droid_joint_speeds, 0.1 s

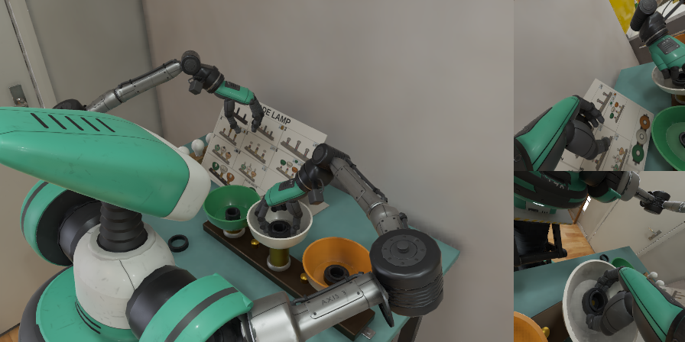R joints 118 33 -104 97 139 -70 -69, 417 -9 145, 0 -1 -100, -53 85 -1, 48, tips 16 15 124, 24 77 125, 7 78 125, -10 41 57, -22 41 52. L joints 117 67 -86 98 110 -66 -12, 538 229 274, 10 -10 -99, -70 70 -15, 27, tips 15 -25 125, 21 -68 125, 4 -67 125, -13 -68 122, -27 -71 109. Torso joints 225. Base. Camera -137 -504 823, 57 59 -57, 71 -70 -1

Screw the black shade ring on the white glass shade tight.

[0.87, 0.34, -0.75, 0.88, -0.54, 1.34, 2.11, 0.66, 0.000, 0.000, 0.000, 0.000, 0.000, 0.000, 0.000, 0.000, 0.000, 0.000, 0.000, 0.000, 0.000, 0.000, 0.000, 0.03, 0.00, 0.02, -0.01, 0.01, -0.04, 0.01, 0.72, 0.000, 0.000, 0.000, 0.000, 0.000, 0.000, 0.000, 0.000, 0.000, 0.000, 0.000, 0.000, 0.000, 0.000, 0.000, -0.014, 0.000, 0.000, 0.00]
